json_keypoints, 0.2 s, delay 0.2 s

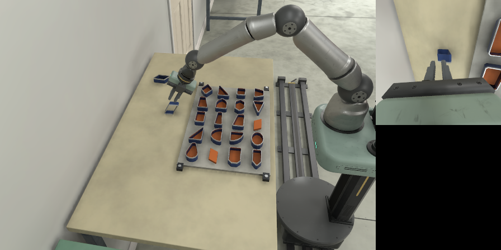R 742 10 92, 46 0 -89, -88 -6 -46, 15. Base. Camera 441 1004 915, 17 -70 -69, -98 -19 -5
{"arm": {"points": [686.6, 10.0, 198.3, 757.9, 10.8, 100.1, 726.8, 8.8, 83.8]}, "base": [0.0, 0.0, 0.000]}

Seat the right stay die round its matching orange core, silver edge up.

{"arm": {"points": [689.4, 68.8, 186.3, 759.5, 33.1, 94.1, 728.3, 31.2, 77.8]}}
